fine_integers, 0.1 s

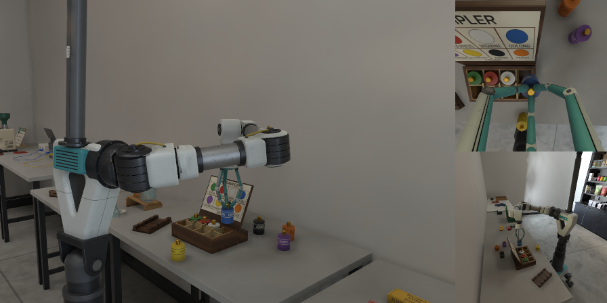R 536 -163 169, -1 0 -100, -66 -75 0, 11, tips 0 -12 198, 10 5 199, -11 7 199. Base. Camera -657 -987 610, 81 56 -16, 57 -82 1
53574,-16281,16914,29391,-11019,-68,1124,0,-1202,19844,981,549,19921,-1095,664,19893,0,0,0

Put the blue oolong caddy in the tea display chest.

53922,-14066,15837,29436,-11041,-64,0,0,211,19343,-997,-581,19036,929,-468,19027,3,-12,1
